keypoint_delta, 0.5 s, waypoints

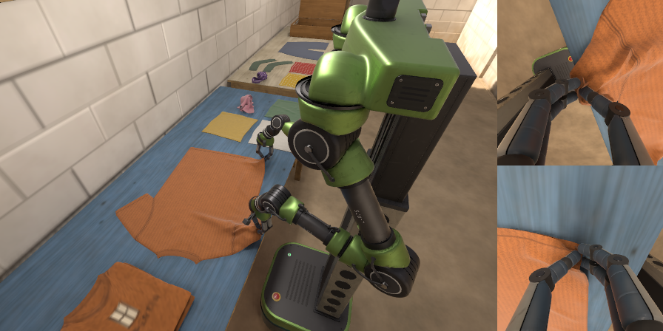R 69 872 1045, 0 100 0, 98 0 -17, 0, tips 0 -7 147, 12 5 148, -12 4 148. L 27 828 567, 0 100 0, -68 0 73, 0, tips 0 6 147, 12 -8 147, -12 -10 148. Base. Camera 1725, -1 67 75, 100 2 0

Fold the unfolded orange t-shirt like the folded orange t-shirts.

R469488512499500499500500500t500514493i500489496m500488495 L441481518500500500499500499t500486493i500510496m500512495 B500500500
